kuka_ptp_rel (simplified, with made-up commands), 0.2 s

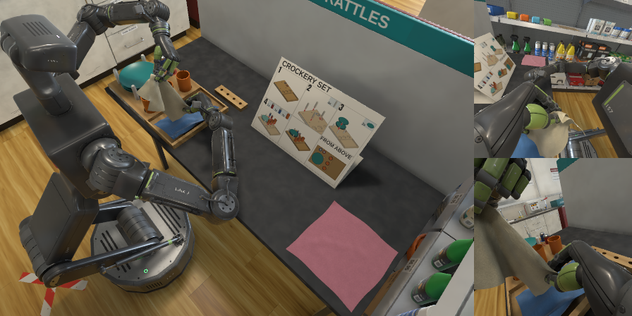R joints 51 46 -57 110 110 -41 12, 401 -2 913, -42 71 -56, 76 62 21, 0, tips 15 35 125, 25 51 126, 6 49 126, -10 43 56, -22 41 51. L joints 99 39 -80 99 146 -73 2, 332 26 1078, -69 -18 -70, -26 97 0, 0, tips 14 -39 126, 25 -52 126, 6 -52 127, -10 -43 56, -22 -42 51. Torso joints 323. Base. Camera 18 -760 1753, 37 44 -82, 76 -65 0

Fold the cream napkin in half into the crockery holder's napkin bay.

R: PTP_REL {A1 0.34, A2 -0.47, A3 0.13, A4 -0.83, A5 0.33, A6 -0.90, A7 -0.80}
L: PTP_REL {A1 0.09, A2 0.07, A3 -0.01, A4 0.33, A5 -0.46, A6 0.26, A7 -0.11}
